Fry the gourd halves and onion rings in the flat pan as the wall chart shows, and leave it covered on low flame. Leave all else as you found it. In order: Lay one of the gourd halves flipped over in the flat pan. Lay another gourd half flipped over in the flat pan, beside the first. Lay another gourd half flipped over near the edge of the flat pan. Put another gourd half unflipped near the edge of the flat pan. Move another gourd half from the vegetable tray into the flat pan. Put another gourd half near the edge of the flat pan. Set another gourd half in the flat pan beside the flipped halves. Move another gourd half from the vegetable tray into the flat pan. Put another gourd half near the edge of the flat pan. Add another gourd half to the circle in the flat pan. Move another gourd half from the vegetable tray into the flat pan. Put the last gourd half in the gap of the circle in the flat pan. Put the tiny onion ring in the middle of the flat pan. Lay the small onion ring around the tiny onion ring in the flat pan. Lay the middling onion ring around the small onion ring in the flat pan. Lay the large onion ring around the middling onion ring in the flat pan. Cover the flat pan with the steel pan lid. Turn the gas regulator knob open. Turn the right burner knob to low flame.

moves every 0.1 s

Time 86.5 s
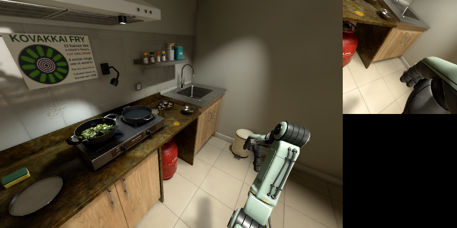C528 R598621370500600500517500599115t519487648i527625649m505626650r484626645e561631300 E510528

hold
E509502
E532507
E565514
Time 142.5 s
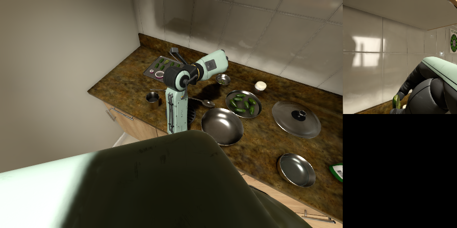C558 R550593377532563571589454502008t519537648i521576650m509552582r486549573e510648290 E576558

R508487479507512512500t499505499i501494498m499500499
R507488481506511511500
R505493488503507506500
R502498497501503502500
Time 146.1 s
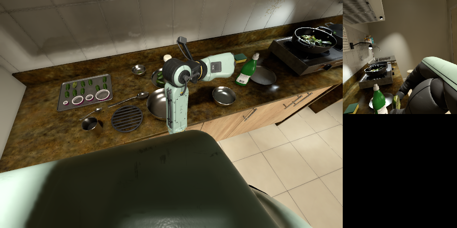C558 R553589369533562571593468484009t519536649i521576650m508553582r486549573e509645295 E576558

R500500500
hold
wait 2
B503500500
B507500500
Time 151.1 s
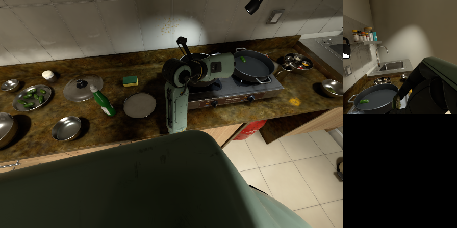C558 R553589369533562571593468484008t519537649i521576650m508553582r486549573e508645295 E576558

B527500502
B524500502
B520500502
B516500501
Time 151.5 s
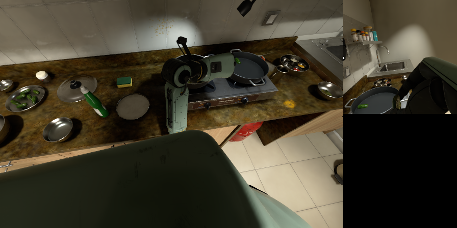C558 R553589369533562571593468484008t519537649i521576650m508553582r486549573e508645295 E576558

B512500501
B509500500
hold
hold
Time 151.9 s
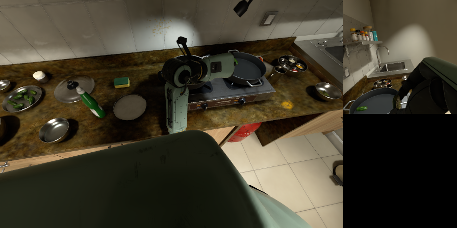C558 R553589369533562571593468484008t519537649i521576650m508553582r486549573e509645295 E576558

hold
hold
hold
hold
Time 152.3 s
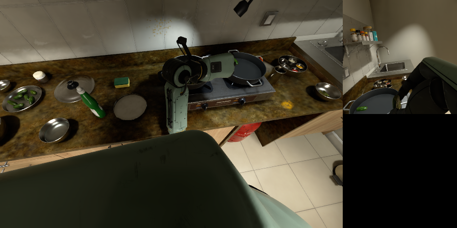C558 R553589369533562571593468484008t519537649i521576650m508553582r486549573e509645295 E576558

R514505514503501501500
R527510530506502503500
R538514539507503504500
R543515543508504505500
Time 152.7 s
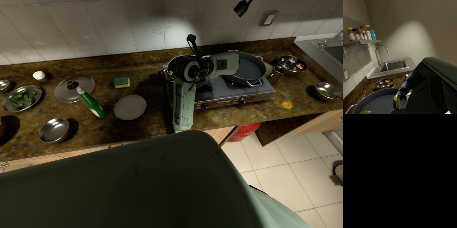C558 R563592381533558574594473479008t519537649i521576650m508553582r486549573e515644297 E576558

R543516545510503505500
R543516545510503505500
R544517544510503505500
R544517544510502505500t501505499i501494499
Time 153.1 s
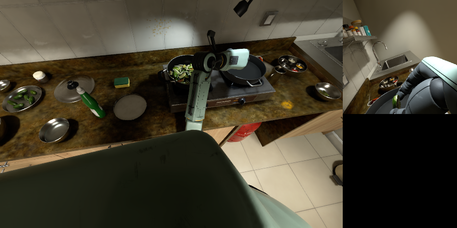C558 R582599401533550580594484472008t519537649i521576650m508553582r486549573e524640301 E576558

R544517545510502505500
R543516544509502505500
R540516541509501505500
R538515538508501505500
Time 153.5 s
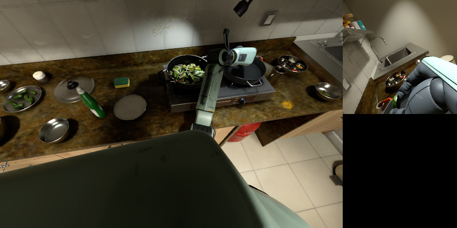C558 R600606420531541585595495468008t519537649i521576651m508553582r486549573e533632308 E576558

R534514535507501505500
R530514531505501505500
R525515528503501505500
R517519519492501504500
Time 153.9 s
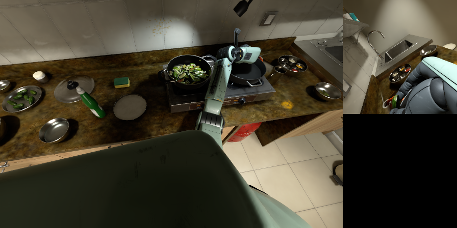C558 R614613435530537588594505466008t519537649i521576651m508553582r486549573e541620316 E576558

R508523509481501503500
R502523503482500503500
R499521501488500502500
R499517500494500501500
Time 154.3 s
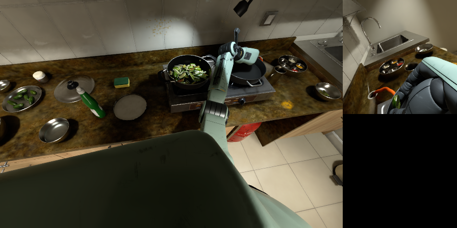C558 R616623437528556578594501465008t519537649i521576651m508553582r486549573e543611321 E576558

R500512500
R499509496
R498505493
R497505493
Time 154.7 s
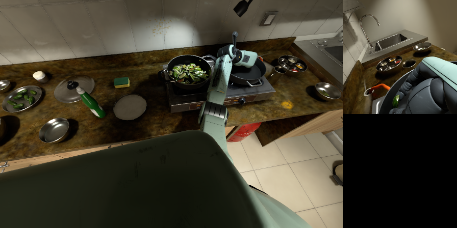C557 R615628436528559576594500465008t520537649i521576651m508553582r486549573e542613320 E576558

R497506494
R497507494
R498506494
hold
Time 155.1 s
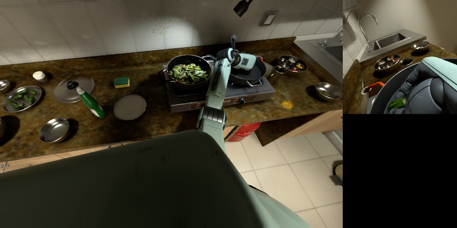C558 R614630433528559576594500465008t519537649i521576650m508553582r486549573e541617318 E576558

hold
R500500500
hold
Rt499504499i500496499
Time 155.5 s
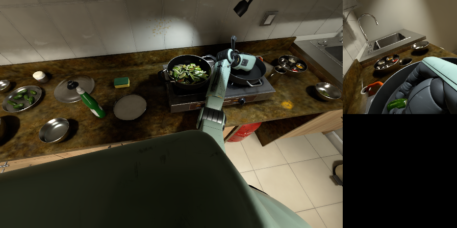C558 R614631432528559576594500465008t519537649i521575650m508553582r486549573e541618317 E576558

Rt500501500i500499500
Rt500499500i500501500
hold
Rt500499500i500501500
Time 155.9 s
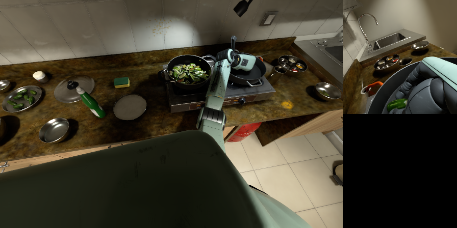C558 R614631432528559576594500465010t519536649i521577651m508553582r486549573e541618317 E576558

Ri500501500
Rt500497500i499503500
Rt500495500i499505500m500500502r500500502
Rm500500503r500499504
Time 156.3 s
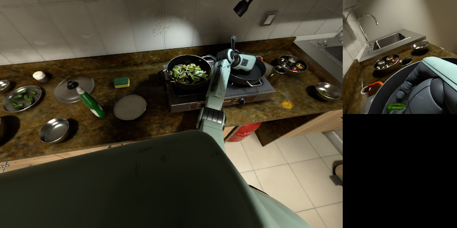C558 R614631432528559576594500465014t519533649i520579651m508553582r486549573e541618317 E576558

Rm500501504r500499505
Rm500500503r500499504
Rt501500500i500499500m500500503r500500503
R500499500m500500503
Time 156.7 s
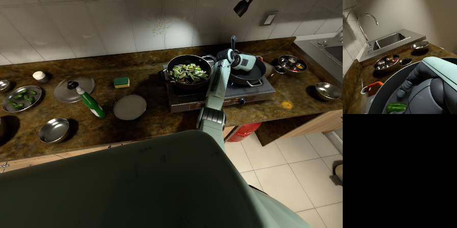C558 R614631432528559576594500465017t519531649i520582651m508552587r486548579e541618317 E576558

R500493500
R500485500500500499500m500500502r500500501
R500477499502500496500
R499471498505500493500
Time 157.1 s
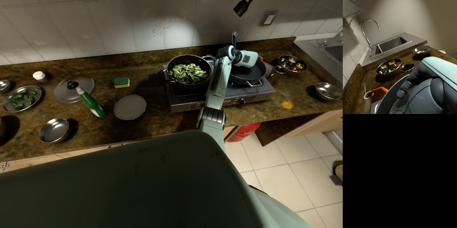C558 R614623432530556577594497465017t520531649i520581651m508552589r486548580e541617318 E576558

R498466492504499490500
R497463484500497488500
R496468474492495490500
R496474466485494492500
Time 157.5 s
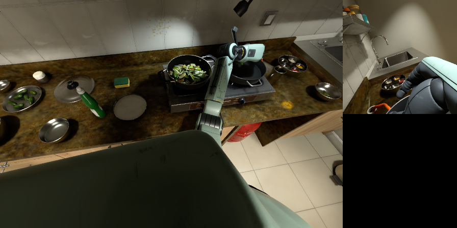C558 R613608424534556576594481471017t520531649i520581651m508552589r486548580e540623314 E576558

R496475463480493494500
R496474463477494494500
R496471464477494494500
R496470465476493494500
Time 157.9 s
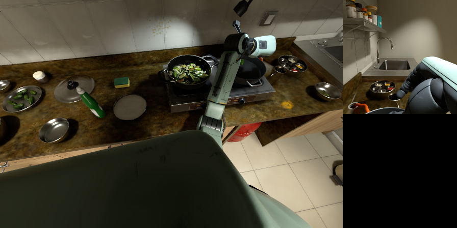C558 R611597407534574557593465489017t520531649i520581651m508552589r486548580e541625312 E576558

R496471467477494495500
R496475470480495496500
R497483480487496498500
R499492492494498499500
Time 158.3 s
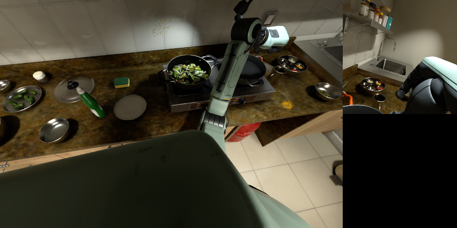C557 R609588396535584541591460505017t520531649i520581651m508552589r486548580e543620315 E576558

hold
hold
R500500500
B499500500
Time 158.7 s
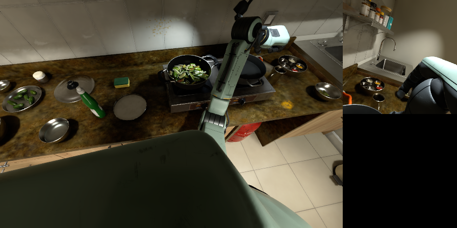C558 R609588395535585540591459506017t520531649i520581651m508552589r486548580e543620315 E576558

B497500500
B493500500
B489500499
B486500499
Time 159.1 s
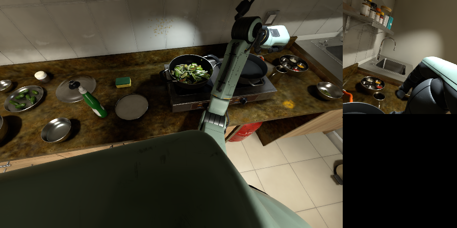C558 R609589395535585540591460506017t520531649i520581651m508552589r486548580e544620315 E576558

B482500498
B479500498
B476500498
B473500498
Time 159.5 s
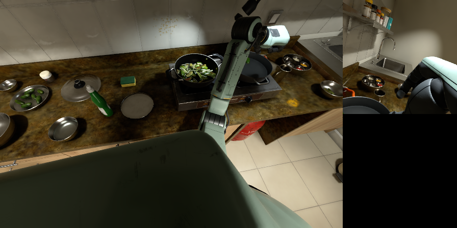C558 R609589395535585540591460506017t520531649i520581651m508552589r486548580e544620315 E576558

B469500497
B466500497
B463500497
B460500497
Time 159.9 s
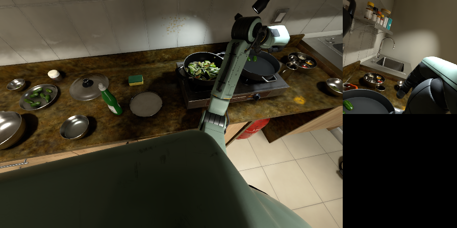C558 R609588395535585540591460506017t520531649i520581651m508552589r486548580e545620316 E576558

B458500497
B455500496
B452500496
B450500496
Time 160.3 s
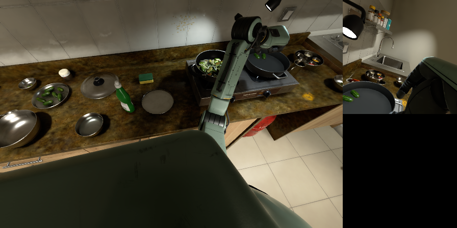C558 R609589395535585540591460506017t520531649i520581651m508552589r486548580e545620316 E576558

B448500496
B446500496
B443500495
B441500495
